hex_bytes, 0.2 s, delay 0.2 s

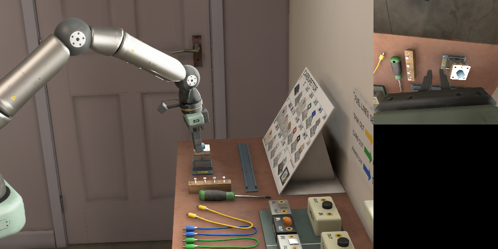R -3 738 1758, 10 99 1, -17 1 99, 18. Base. Camera 845, -2 35 94, 100 5 0

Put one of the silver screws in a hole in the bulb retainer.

8B667B8867EE880704D6B800800800
